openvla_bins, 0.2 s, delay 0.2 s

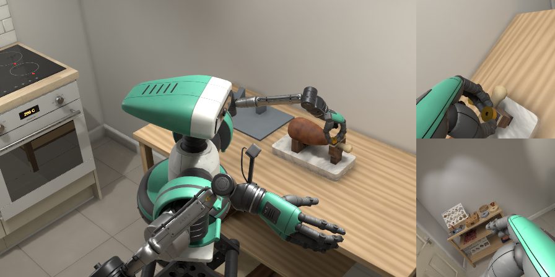R 246 164 1144, 92 14 36, 26 46 -85, 96, tips 15 -12 123, 21 106 124, 4 106 125, -13 107 122, -28 104 102. L 467 2 2036, 6 82 57, -94 24 -26, 18, tips 16 -31 124, 24 -64 125, 6 -64 124, -10 -40 64, -21 -39 58. Base. Camera 1325, -6 -83 -56

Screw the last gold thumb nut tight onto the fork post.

128 128 128 128 128 128 255 128 128 128 128 128 128 128 128 128 128 128 128 128 128 128 128 128 129 133 193 173 8 127 132 130 128 127 129 128 127 129 128 128 127 128 128 127 128 128 128
